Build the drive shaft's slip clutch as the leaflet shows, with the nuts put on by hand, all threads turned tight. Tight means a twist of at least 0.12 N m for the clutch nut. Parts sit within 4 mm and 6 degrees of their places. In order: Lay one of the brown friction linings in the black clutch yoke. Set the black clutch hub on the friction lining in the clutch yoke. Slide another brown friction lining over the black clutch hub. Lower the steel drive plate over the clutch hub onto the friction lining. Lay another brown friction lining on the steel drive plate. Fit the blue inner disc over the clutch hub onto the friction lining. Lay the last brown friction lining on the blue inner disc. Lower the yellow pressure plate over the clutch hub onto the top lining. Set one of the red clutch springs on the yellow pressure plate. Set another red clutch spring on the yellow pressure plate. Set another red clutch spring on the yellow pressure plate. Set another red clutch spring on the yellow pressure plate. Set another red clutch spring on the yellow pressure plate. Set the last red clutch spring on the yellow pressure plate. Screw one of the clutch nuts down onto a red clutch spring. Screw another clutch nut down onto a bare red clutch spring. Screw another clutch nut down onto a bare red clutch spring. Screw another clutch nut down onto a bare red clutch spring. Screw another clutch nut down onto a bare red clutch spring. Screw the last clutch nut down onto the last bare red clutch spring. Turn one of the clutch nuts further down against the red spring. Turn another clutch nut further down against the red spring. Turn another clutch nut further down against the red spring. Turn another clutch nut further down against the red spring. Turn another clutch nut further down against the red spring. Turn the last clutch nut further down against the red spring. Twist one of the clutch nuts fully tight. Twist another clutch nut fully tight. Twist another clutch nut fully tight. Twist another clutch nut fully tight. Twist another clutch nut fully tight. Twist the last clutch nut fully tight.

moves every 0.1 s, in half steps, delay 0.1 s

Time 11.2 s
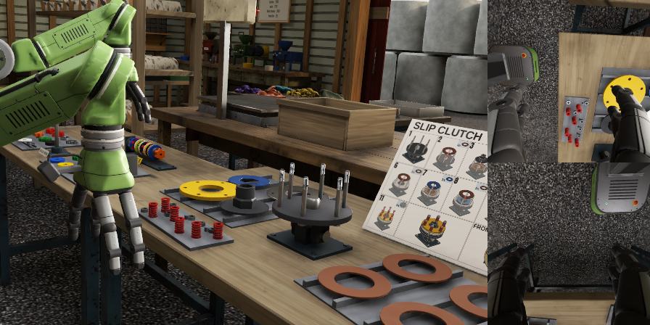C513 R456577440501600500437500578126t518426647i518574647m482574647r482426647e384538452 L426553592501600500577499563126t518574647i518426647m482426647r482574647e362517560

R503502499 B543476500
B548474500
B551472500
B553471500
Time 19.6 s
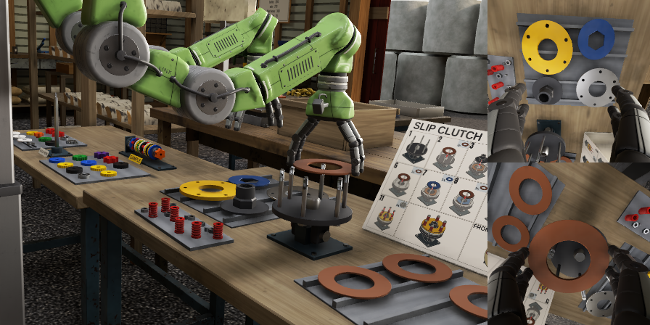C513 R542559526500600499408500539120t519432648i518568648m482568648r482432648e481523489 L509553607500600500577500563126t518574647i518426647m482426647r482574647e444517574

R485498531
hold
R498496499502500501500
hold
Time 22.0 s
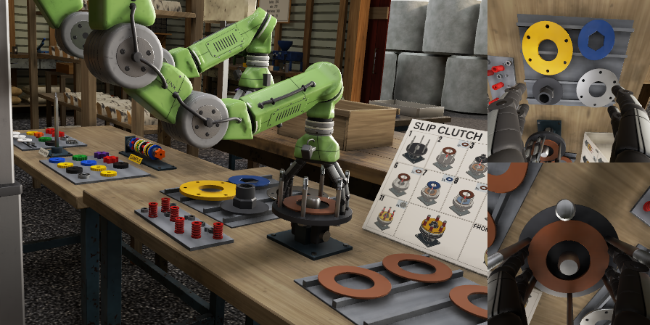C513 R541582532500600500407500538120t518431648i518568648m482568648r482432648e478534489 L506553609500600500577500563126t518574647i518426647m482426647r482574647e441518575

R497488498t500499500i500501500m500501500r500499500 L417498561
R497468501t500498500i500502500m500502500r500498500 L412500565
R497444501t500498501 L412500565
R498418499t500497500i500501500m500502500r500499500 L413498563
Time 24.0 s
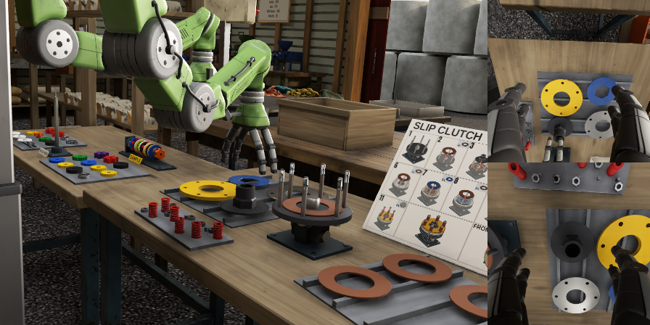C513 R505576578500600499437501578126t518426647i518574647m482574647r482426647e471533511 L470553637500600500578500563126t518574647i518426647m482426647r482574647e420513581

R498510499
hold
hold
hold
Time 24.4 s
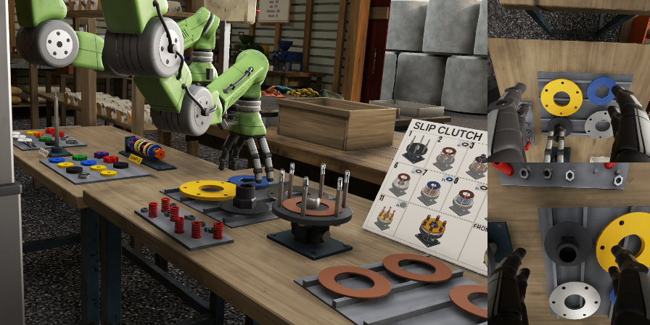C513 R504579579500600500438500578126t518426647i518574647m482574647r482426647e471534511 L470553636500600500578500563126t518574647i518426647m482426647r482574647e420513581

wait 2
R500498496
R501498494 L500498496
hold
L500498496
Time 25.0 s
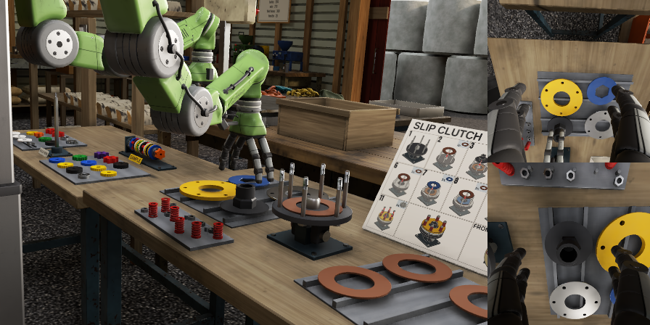C513 R504579578500600500438500578126t518426647i518574647m482574647r482426647e471534511 L470553636500600500578500563126t518574647i518426647m482426647r482574647e420513581

hold
hold
R501518498t500506500i500495500m500494500r500506500
R503540499t500512500i500489500m500489500r500511500
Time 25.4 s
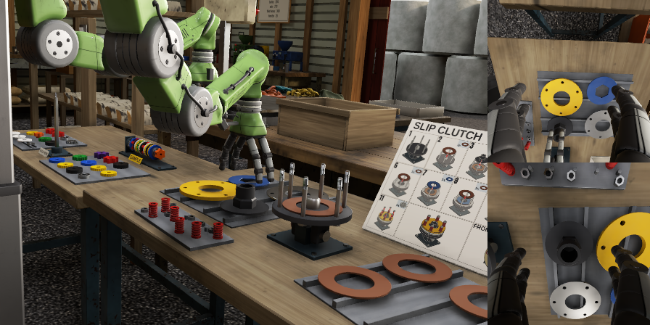C513 R504580578500600500438500578126t518427647i518573647m482573647r482427647e471534511 L470553636500600500578500563126t518574647i518426647m482426647r482574647e420513581

R503550499502502501500t500512500i500489500m500489500r500511500
R501550498t500509499i500490499m500489499r500510499
R499538497t500506500i500490500m500489500r500510500
R499524497t500505500i500489500m500489500r500510500 L499498497
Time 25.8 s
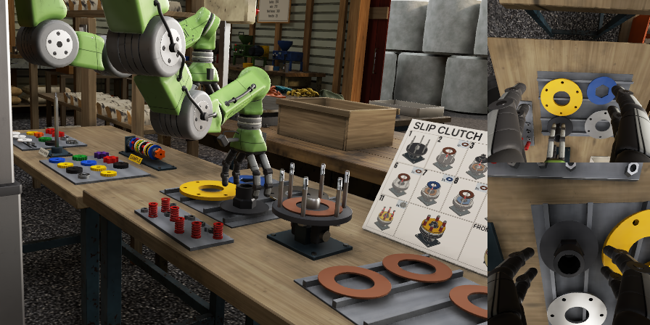C513 R505591579500600500438500579101t518441646i518558647m482558647r482442647e470536510 L470553636500600500578500563126t518574647i518426647m482426647r482574647e420513581

R499512497t500505500i500489500m500488500r500511500
Rt500506500i500489500m500488500r500510500
Rt500507500i500489500m500488500r500511500
Rt500508500i500490500m500495500r500510500
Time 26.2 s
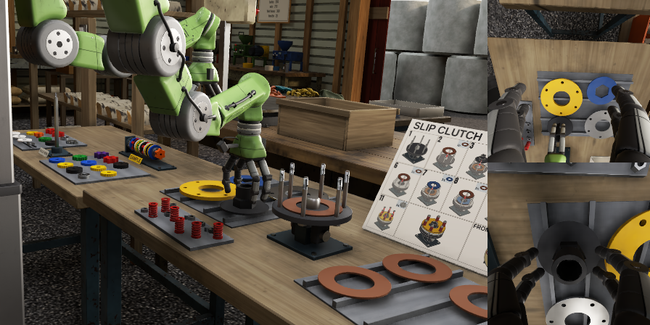C513 R505592579500600500438500579081t518448647i518545647m482544647r482454647e470536509 L470553636500600500578500563126t518574647i518426647m482426647r482574647e420513581

Rt500509500i500495500m500495500r500504500
Rt500509500i500494500m500495500r500505500
Rt500509500i500491500m500490500r500509500
Rt500509500i500488500m500488500r500512500
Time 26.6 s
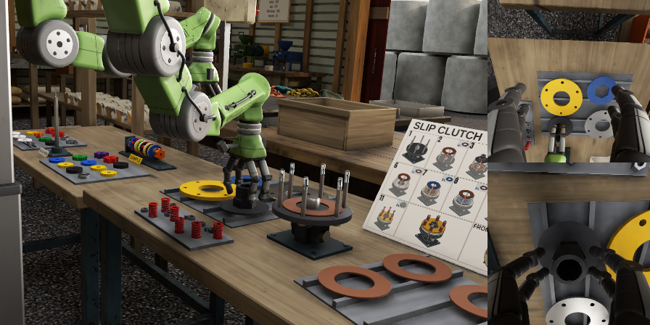C513 R505592579500600500438500579062t518459647i518537647m482537647r482461647e470536509 L470553636500600500578500563126t518574647i518426647m482426647r482574647e420513581

Rt500512500i500488500m500488500r500512500
Rt500512500i500487500m500488500r500513500
Rt500512500i500488500m500488500r500513500
Rt500512500i500494500m500498500r500506500
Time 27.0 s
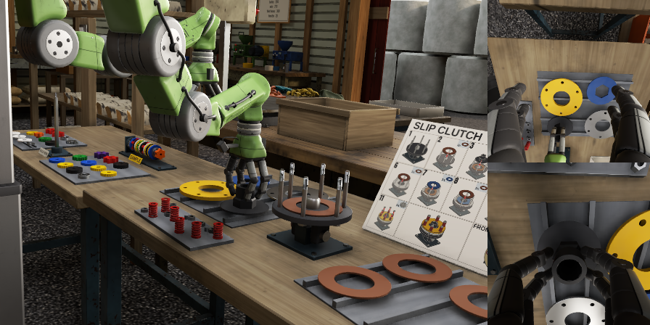C513 R505592579500600500438500579035t518473647i518524647m482525647r482475648e470536509 L470553636500600500578500563126t518574647i518426647m482426647r482574647e420513581

R499498497t500502499i500495498m500495498r500505498
Rt500511495i500478491m500478491r500523491
Rt500520491i500465483m500465483r500535483
Rt500521491i500465482m500465483r500536482
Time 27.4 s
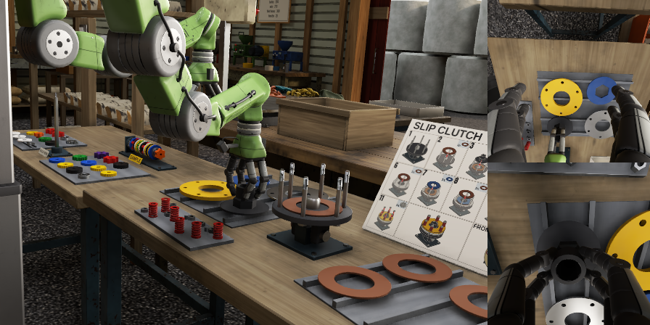C513 R505593579500600500438500579028t519477646i518521646m482522646r482477647e470536509 L470553636500600500578500563126t518574647i518426647m482426647r482574647e420513581

Ri500466483m500467484
hold
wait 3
R500494500
hold
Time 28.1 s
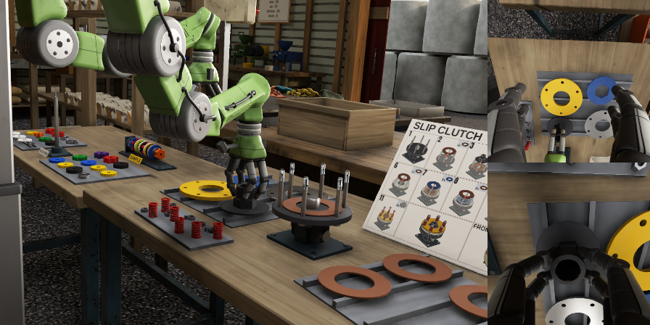C513 R505593579500600500438500579027t519478645i518521646m482521646r482477647e470536509 L470553636500600500578500563126t518574647i518426647m482426647r482574647e420513581

hold
R499494497
Rt499521491i500464482m500466483r500538481
R499490497t499526488i500459476m500460477r500543475
R499468497t499529486i500455472m500456474r500547471
R503438495
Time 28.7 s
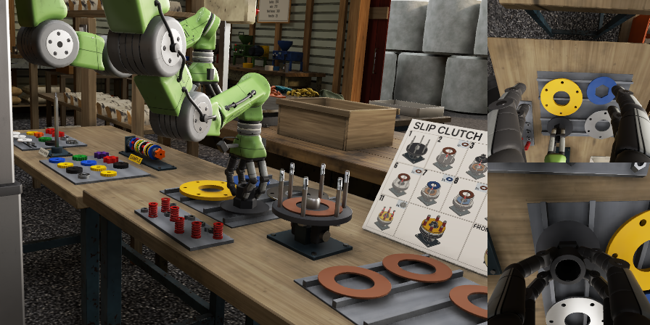C513 R505591579500600500438500579027t519478645i518521646m482521646r482477647e470536509 L470553636500600500578500563126t518574647i518426647m482426647r482574647e420513581

R511412485500496500500
R518394473500492500500m500456473
R523388464500490500500
R527392460498488499500
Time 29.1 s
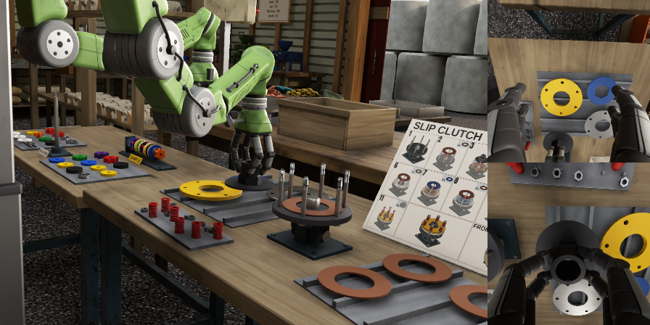C513 R508571574500600501434499575027t520478645i518521646m482521646r482477647e473532509 L470553636500600500578500563126t518574647i518426647m482426647r482574647e420513581

R533400454498486499500
R538406446500484500500
R548428431497480501500
R557452420498476499500
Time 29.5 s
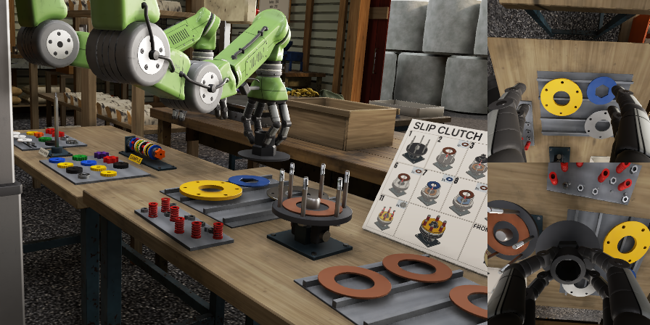C513 R517553563500600500425500567027t520478645i518521646m482521646r482477647e475518504 L470553636500600500578500563126t518574647i518426647m482426647r482574647e420513581

R562476411498474499500
R564488408498472499500
R567494407498472499500
R563494409500472500500
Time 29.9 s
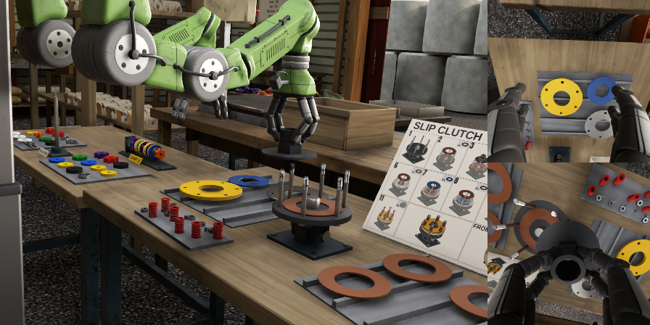C513 R532550544500600500413500550027t520478645i518521646m482521646r482477647e478515495 L471553636500600500578500563126t518574647i518426647m482426647r482574647e420513581

R553492422500476500500
R539494439498482499500
R522492466
hold
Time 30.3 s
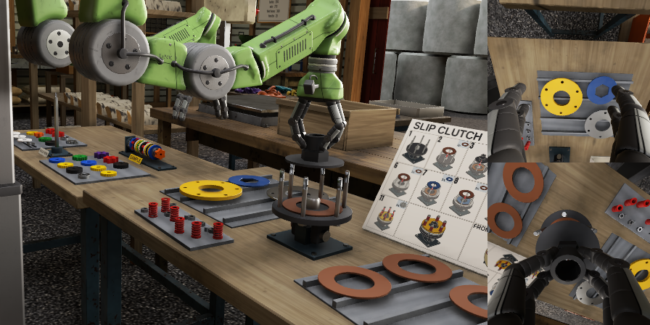C513 R541550531500600500407500538027t520478645i518521646m482521646r482477647e481513490 L471553636500600500578500563126t518574647i518426647m482426647r482574647e420513581

R498492499i501455471m501456472r501547470
Ri501455471m501456472r501547470
Ri501455471m501456472r501547470
Ri501455471m501456472r501547470
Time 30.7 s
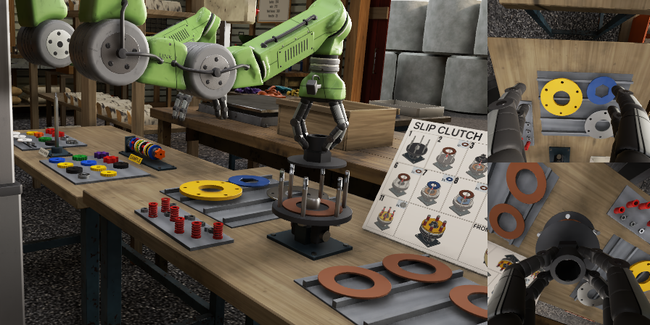C513 R541550531500600500408500538027t520478645i518521646m482521646r482477647e481513490 L470553636500600500578500563126t518574647i518426647m482426647r482574647e420513581

Ri501455471m501456472r501547470
R497494498500498500500i501455471m501456472r501547470
Rt498528486i501455471m501456472r501547470
Ri501455471m501456472r501547470
Ri502455471m502456472r501547470
Ri502455471m502456472r502547470
R497494501i502455471m502456472r502547470
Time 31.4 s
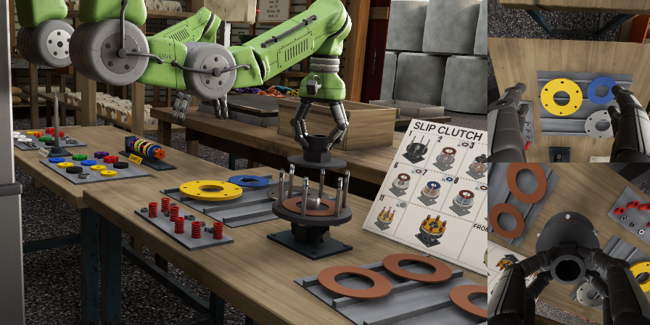C513 R541550531500600500407500537027t519478645i518521646m482521646r482477646e481513490 L471553636500600500578500563126t518574647i518426647m482426647r482574647e420513581

R496496500i502455471m502456472r502547470
Ri502455471m502456472r502547470
Ri502455471m502456472r502547470
Ri502455471m502456472r502547470
Ri502455471m502456472r502547470
R497496501i502455471m502456472r502547470
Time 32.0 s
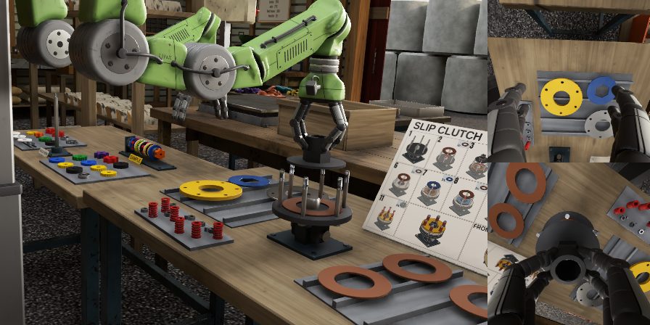C513 R541551532500600500407500537027t519478645i518521646m482521646r482477646e480513490 L471553636500600500578500563126t518574647i518426647m482426647r482574647e420513581

R497504501501498498500i502455471m502456472r502547470
R496512500i502455471m502456472r502547470
R496518500500498500500i502455471m502456472r502547470e500508500
R496526500i502455471m502456472r502547470e498504499
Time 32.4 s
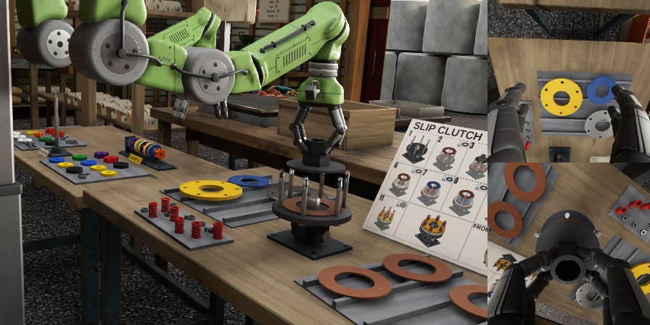C513 R541554532500600500407500536027t519478645i518521646m482521646r482477647e480516490 L471553636500600500578500563126t518574647i518426647m482426647r482574647e420513581

R497538498i502455471m502456472r502547470e495510497
R497548498i502455471m502456472r502547470e496518495
R498550499i502455471m502456472r502547470
R498548499i502455471m502456472r502547470
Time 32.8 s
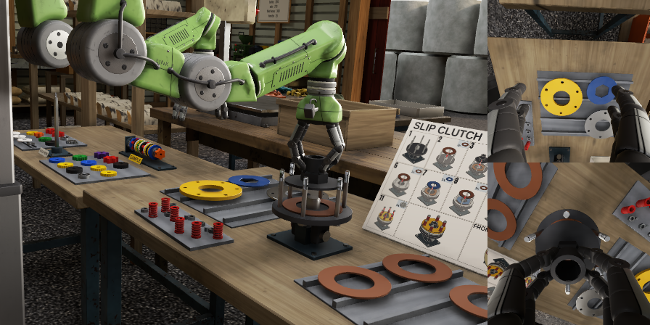C513 R541565532500600500407500536027t519478645i518521646m482521646r482477647e479520489 L470553636500600500578500563126t518574647i518426647m482426647r482574647e420513581

R499542497i502455471m502456472r502547470
R498534496i502455471m502456472r502547470
R497522498i502455471m502456472r502547470
R497510498i502455471m502456472r502547470
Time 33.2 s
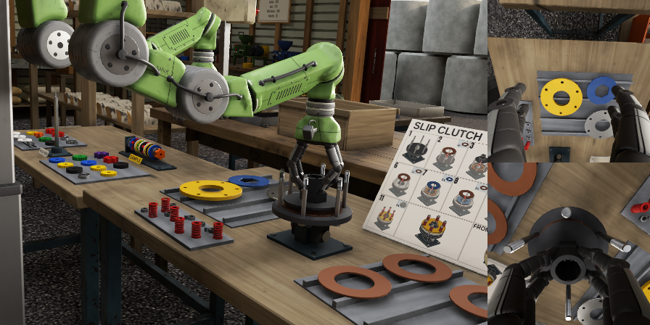C513 R541574532500600500407500536027t519478645i518521646m482521646r482477647e478524488 L471553636500600500578500563126t518574647i518426647m482426647r482574647e420513581

Ri502455471m502456472r502547470
Ri502455471m502456472r502547470
Ri502455471m502456472r502547470
Ri502455471m502456472r502547470
R498500499t499516494i502472487m502473488r502529487
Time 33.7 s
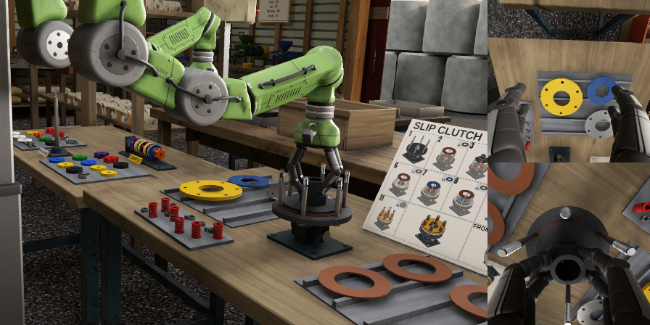C513 R541574532500600500407500536027t519478645i518521646m482521646r482477647e478524488 L470553636500600500578500563126t518574647i518426647m482426647r482574647e420513581

Rt500502499i500497499m500497499r500503499
R497498498t500499500i500501500m500501500r500499500
Rt500499500i500502500m500502500r500499500
R498496499t500499500i500502500m500502500r500499500
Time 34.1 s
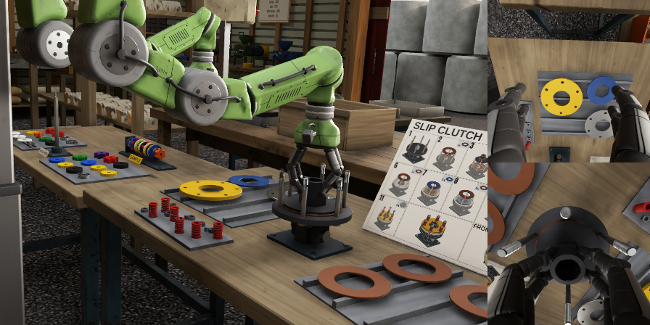C513 R541574532500600500407500536031t520476645i518523647m482523646r482475647e478524488 L470553636500600500578500563126t518574647i518426647m482426647r482574647e420513581

R498496499t500498500i500502500m500502500r500498500
R498484499t499491500i500510500m500510500r500491500
R498460499t499483501i500517500m500516500r500484500
R499434495t499479501i500520500m500519500r500481499
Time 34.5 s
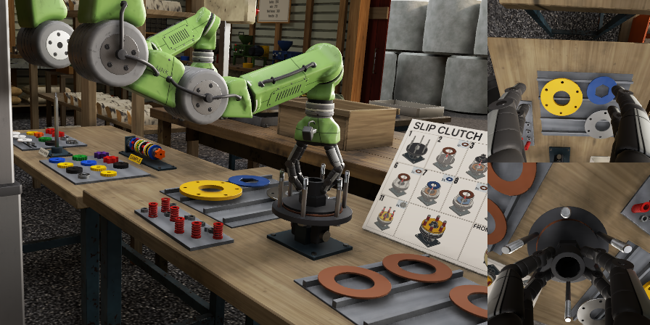C513 R541570532500600500407500536049t519467646i518532647m482531647r482467647e478523489 L470553636500600500578500563126t518574647i518426647m482426647r482574647e420513582

R500416484500504500500t500481501i500519500m500519500r500482500
R507424460500508500500t500483500i500518500m500518500r500483500
R515458428499512502500t500484500i500517500m500518500r500483500
R520490403499516502500t500485500i500518500m500519500r500482500
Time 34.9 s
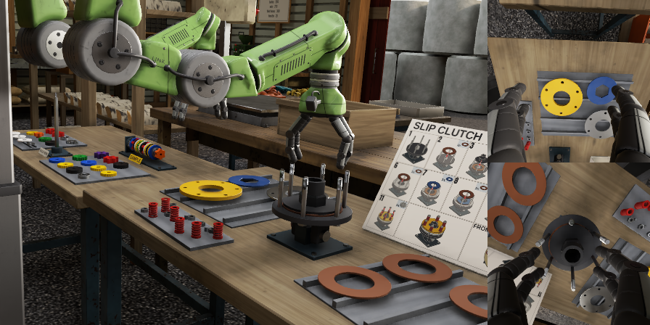C513 R543556524501600500409500541095t519443647i518554647m482554647r482446647e478516486 L470553636500600500578500563126t518574647i518426647m482426647r482574647e420513582

R523500396500520500500t500485500i500518499m500519499r500482499
R523502396498520499500i500514499m500514499r500486499
R523504396497518501500t500493500
R522510400497518501500t500496500m500503500
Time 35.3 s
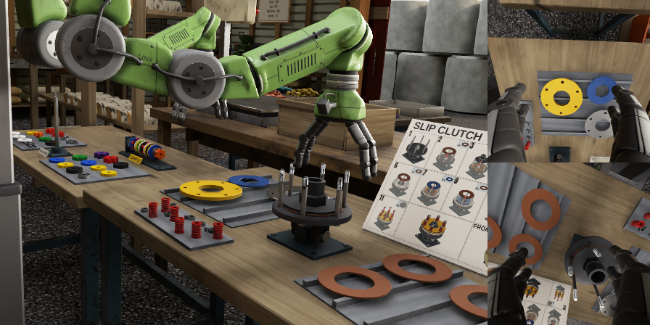C513 R548557501500600500416500554126t519428647i518573646m482573646r482427646e478516478 L470553636500600500578500563126t518574647i518426647m482426647r482574647e420513582

R520524403498518499500
R519544414498516499500
R514568432498512499500
R511586449498510499500
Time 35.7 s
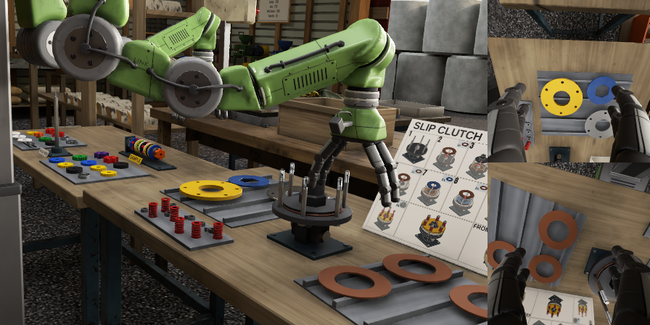C513 R553566483500600500422500563126t519426647i518574646m482574646r482426646e478521473 L470553636500600500578500563126t518574647i518426647m482426647r482574647e420513582

R508594458498508499500
R506588469
R503572479499504497500e496522495
R500548488
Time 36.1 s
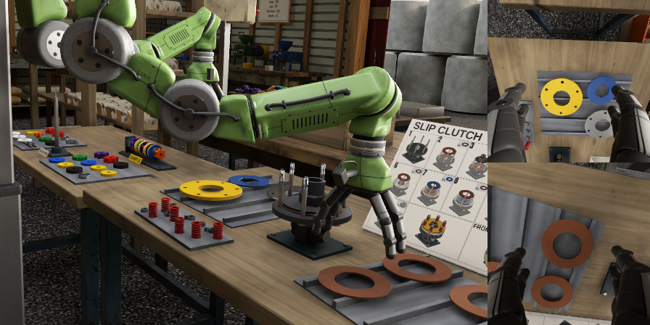C513 R555585476500600499425500567126t519426647i518574646m482574646r482426646e478529471 L471553636500600500578500563126t518574647i518426647m482426647r482574647e420513582

R498522496
hold
hold
hold
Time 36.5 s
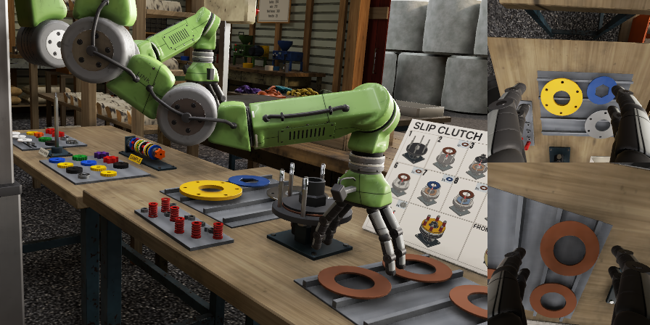C513 R555588475500600499426501567126t519426647i518574646m482574646r482426646e477530471 L470553636500600500578500563126t518574647i518426647m482426647r482574647e420513582

hold
R497518501502500501500
R499538502
R501546503
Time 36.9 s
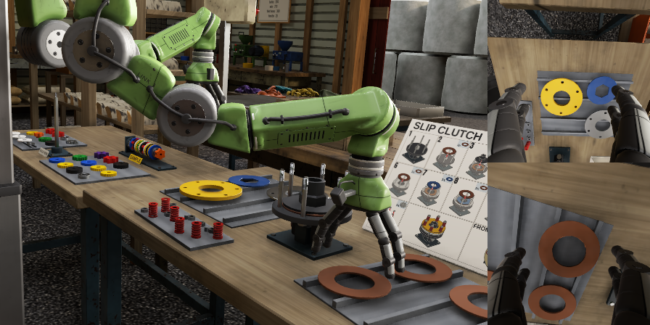C513 R555592476500600500426500567126t519426647i518574646m482574646r482426646e478531471 L470553636500600500578500563126t518574647i518426647m482426647r482574647e420513582

R500546504
R499536502
R497524501
R498510499
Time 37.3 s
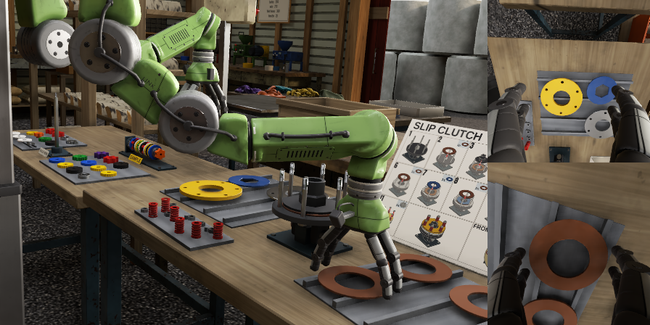C513 R555600476500600500426500567126t519426647i518574646m482574646r482426646e478533471 L471553636500600500578500563126t518574647i518426647m482426647r482574647e420513582

hold
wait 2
Rt500505500i500494500m500494500r500506500
hold
Ri500495500m500495500r500505500
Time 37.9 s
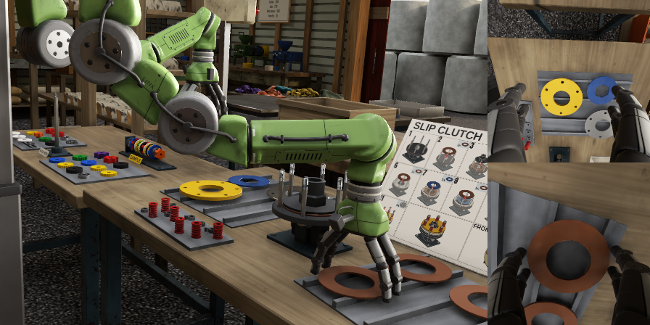C513 R555601476500600500426500567124t519429647i518570646m482569647r482430646e478533471 L470553636500600500578500563126t518574647i518426647m482426647r482574647e420513582

Ri500498501m500499501r500502501
Rt500504502i500491503m500492503r500510503
Rt500509503i500483504m500484504r500517504
Rt500512503i500479504m500479504r500521504
Rm500481504
hold
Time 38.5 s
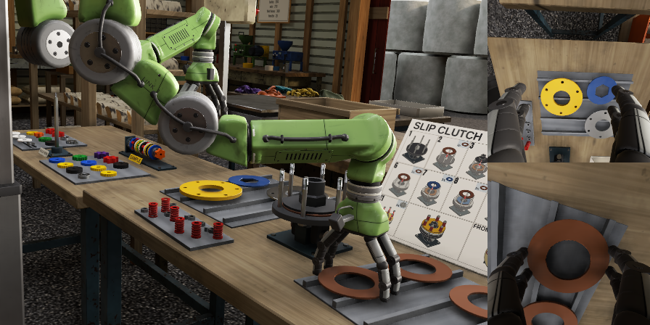C513 R555601476500600500426500567120t519431647i518568647m482567647r482431647e478533471 L470553636500600500578500563126t518574647i518426647m482426647r482574647e420513582

hold
R498474499m500482503
R498446499
R497420501
R495406504
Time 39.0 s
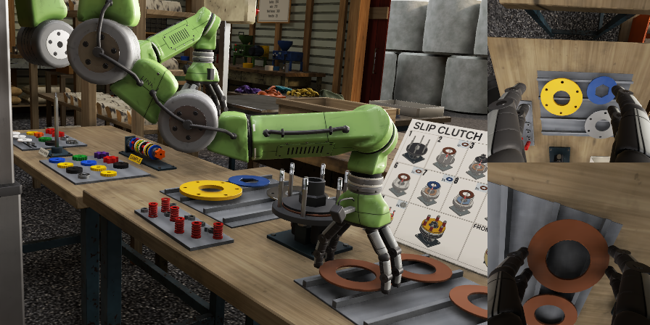C513 R555593476500600500426500567120t519431647i518568647m482567647r482431647e478531471 L471553636500600500578500563126t518574647i518426647m482426647r482574647e420513582

R494402515500496500500
R492402526502494501500
R488408537501492503500
R487412548499492502500
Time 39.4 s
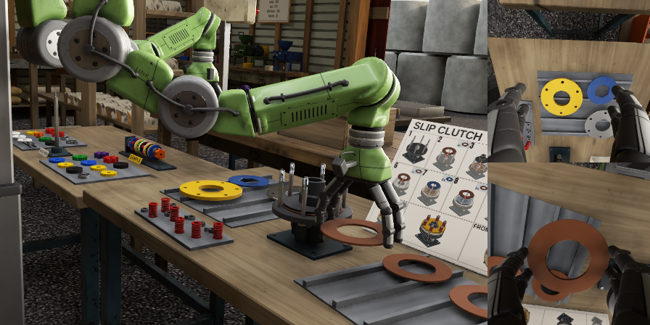C513 R554572480501600501424500565120t519431647i518568647m482567647r482431647e478524473 L470553636500600500578500563126t518574647i518426647m482426647r482574647e420513582

R483428562499490502500
R479448578501486503500
R475470589502482501500
R474486594500482500500
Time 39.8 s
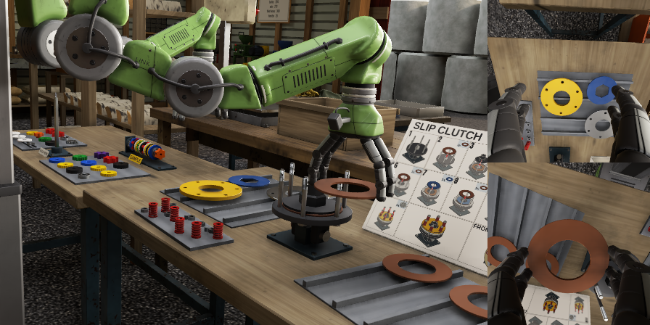C513 R550559495500600500418500558120t519431647i518568647m482567647r482431647e478518477 L470553636500600500578500563126t518574647i518426647m482426647r482574647e420513582

R473494595500482500500
R475498596502482501500
R473500595502482501500
R475498592502484501500
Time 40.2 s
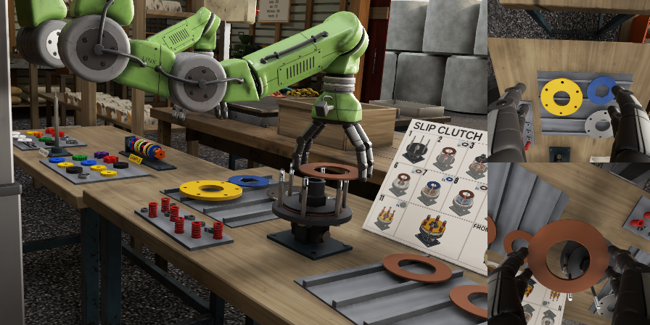C513 R545558516500600500411500546120t519431647i518568647m482567647r482431647e478518484 L470553636500600500578500563126t518574647i518426647m482426647r482574647e420513582

R478498575503486499500
R482498556503490499500
R490498529
R496496507
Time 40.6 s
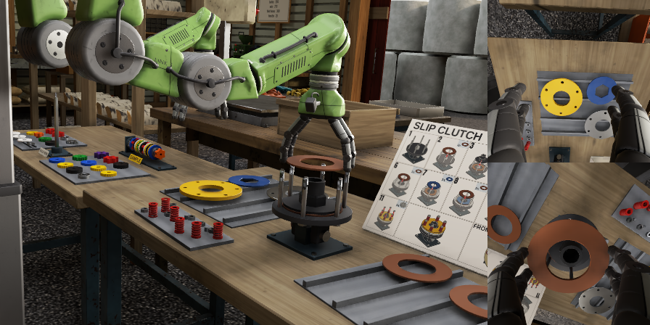C513 R540558531500600500407500538120t519431647i518568647m482567647r482431647e479517489 L470553636500600500578500563126t518574647i518426647m482426647r482574647e420513581

hold
R499498497
R499498497500498500500
hold
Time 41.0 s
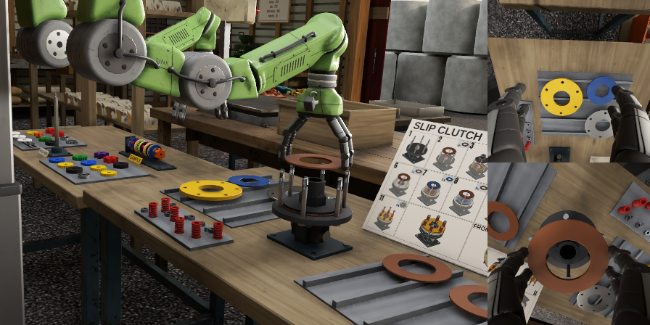C513 R541558531500600501407500537120t519431647i518568647m482567647r482431647e479517489 L470553636500600500578500563126t518574647i518426647m482426647r482574647e420513581

hold
R500508500
R502516501500502500500
R502520501e502506501
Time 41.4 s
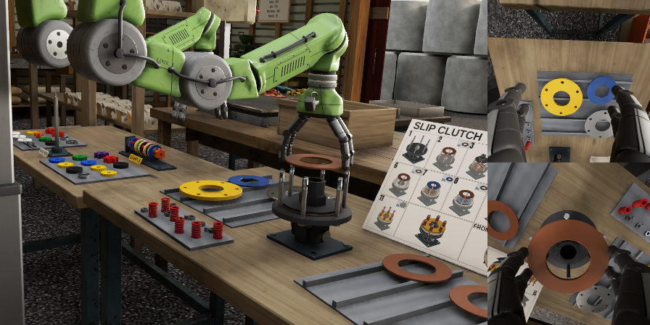C513 R541559532500600500407500537120t519431647i518568647m482567647r482431647e480518489 L470553636500600500578500563126t518574647i518426647m482426647r482574647e420513581

R500524500
R497538498
R497548498
R498552499t499512503i501481504m501483503r501521504
